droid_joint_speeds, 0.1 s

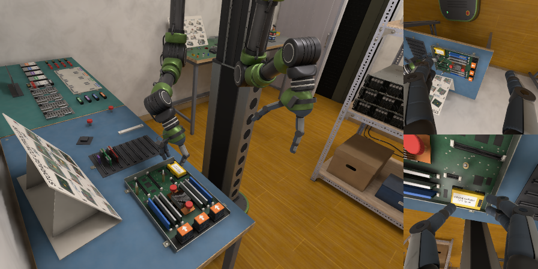R joints -40 7 78 38 -69 109, 391 118 73, 0 0 -100, 22 -98 0, 54, tips 0 -36 146, 12 35 146, -12 35 146. L joints 56 -15 142 -5 -100 -146, 256 426 303, 19 -26 -95, 5 97 -25, 126, tips 0 75 145, 12 -74 147, -12 -74 146. Torso joints 827. Base. Camera 872 681 702, -62 -55 -57, -70 71 7

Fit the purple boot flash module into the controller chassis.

[0.23, 0.33, -0.38, -0.04, -1.07, -1.42, 0.73, 0.000, 0.032, 0.001, 0.000, -0.029, 0.000, 0.000, -0.030, 0.000, 0.00, 0.00, 0.00, 0.00, 0.00, 0.00, 0.00, 0.000, 0.000, 0.000, 0.000, 0.000, 0.000, 0.000, 0.000, 0.000, 0.000, 0.000, 0.000, 0.00]
